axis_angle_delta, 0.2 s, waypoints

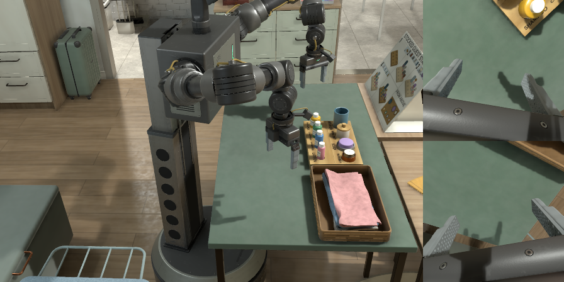R 411 -259 193, 0 0 -100, 80 -60 0, 110. L 397 310 170, 1 0 -100, -68 -74 0, 90. Base. Camera 696 -1444 1081, -34 76 -56, 93 37 -6

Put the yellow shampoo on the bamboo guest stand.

right position: 0.0 0.0 0.0
left position: -0.9 3.7 0.4; rotation: 0.14 0.05 -0.99 1.5; gripper: 9.3
base: 0.0 0.0 0.0
